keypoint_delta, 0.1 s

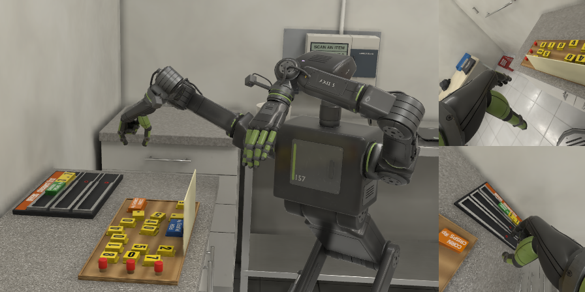R -238 490 1782, 1 98 20, -100 -1 8, 26, tips 15 18 124, 15 75 125, 6 43 74, -10 41 66, -22 40 59. L 112 433 1471, 0 100 0, 55 0 83, 96, tips 15 12 123, 21 -106 124, 4 -106 125, -13 -107 122, -28 -104 102. Base. Camera 671, 1 27 96, 100 -3 0

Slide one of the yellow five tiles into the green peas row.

R553533470506500499497501499t500500500i500500500m500500500r500500500l500500500 L500500500 B500500500
